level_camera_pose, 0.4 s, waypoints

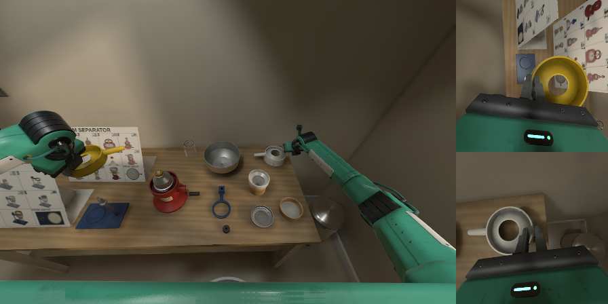R 349 675 668, -5 85 53, 100 0 10, 13. L -516 420 322, -48 87 10, 19 -1 98, 4. Base. Camera 763, 0 72 70, 100 0 0
R587669417495585553600500510013 L371605330452587510519499598004 B500500500

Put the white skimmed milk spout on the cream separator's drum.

R587673420 L371605330452587510519499598000
